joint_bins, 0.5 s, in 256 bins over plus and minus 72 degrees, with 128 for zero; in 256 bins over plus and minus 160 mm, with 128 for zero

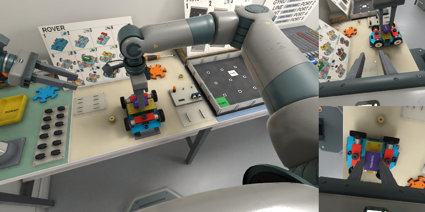R joints 89 25 -92 114 -92 87 -2, 517 -50 103, 0 1 -100, 100 1 0, 43. L joints 93 56 -99 98 -43 54 -67, 612 178 188, 0 -79 -62, -100 0 0, 46. Torso joints 654. Base. Camera 127 -19 585, 57 -17 -80, -27 -96 0

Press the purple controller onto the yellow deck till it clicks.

127 128 127 128 126 127 128 66 128 128 128 128 128 128 128 91 128 128 128 128
